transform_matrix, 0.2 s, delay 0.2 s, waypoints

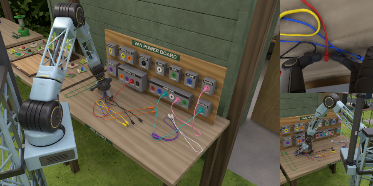R 464 562 5, 28 10 -95, -15 99 6, 24, tips 0 -25 157, 30 124 158, 0 22 160, -30 122 159. Base. Camera 178 -888 985, 29 79 -54, 94 -34 1
matrix: -0.948 -0.146 0.283 0.464 -0.122 0.987 0.103 0.562 -0.294 0.063 -0.954 0.005; gripper: 0.024; thumb: 0.000 -0.025 0.157; index: 0.030 0.124 0.158; middle: 0.000 0.022 0.160; ring: -0.030 0.122 0.159
base: 0.000 0.000 0.000

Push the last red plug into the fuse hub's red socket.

matrix: -0.950 -0.145 0.276 0.463 -0.120 0.987 0.106 0.563 -0.288 0.067 -0.955 0.003; gripper: 0.012; thumb: 0.000 -0.020 0.158; index: 0.030 0.125 0.157; middle: 0.000 0.014 0.160; ring: -0.030 0.124 0.157
